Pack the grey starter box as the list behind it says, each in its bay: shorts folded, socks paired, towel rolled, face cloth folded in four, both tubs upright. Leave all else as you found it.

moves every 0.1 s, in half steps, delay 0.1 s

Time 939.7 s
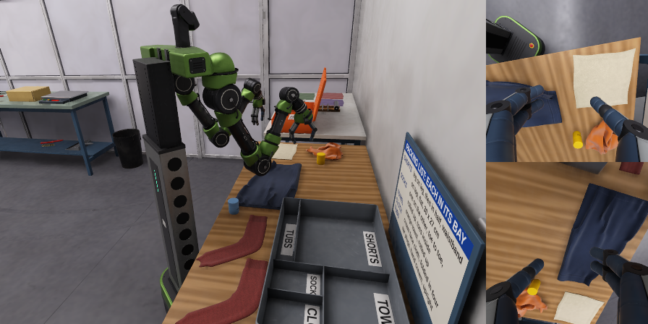C525 R569643611500600500401500488062t500460646i512539647m488539647e511657581 L520648708500600500548500588062t500540645i512461646m488461647e459656669

R537534565502490502500t500503500i500498500m500497500 L533538477493494497500t500497500i500502500m500502500
R539542583502490502500t500512497i500491498m500491498 L540548471493492495500t500489498i500509499m500509499
R539550593502488502500t500503499i500497499m500497499 L543552467493492495500t500498500i500501500m500502500
R536558600504486501500t500511497i500491498m500491498 L543556463493492495500t500489498i500509499m500509499
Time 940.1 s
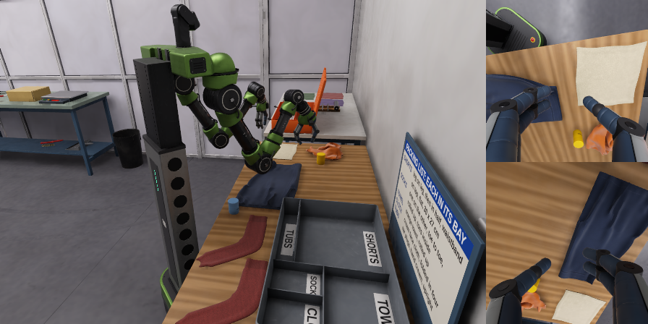C525 R576649623498600500402498482041t500471645i512529646m488529646e512655584 L526655704502600496544502590042t500529645i512470646m488470646e458657666

R532562600505486503500t500498501i500500501m500500501 L540558459493492495500t500501501i500501501m500500501
R524566600507488503500t500504500i500497500m500497500 L538560458493492493500
R518568600507488505500t500496502i500503501m500503501 L536560458493492493500m500498500
R510572600507488505500 L536560458493492495500i500499500m500499500
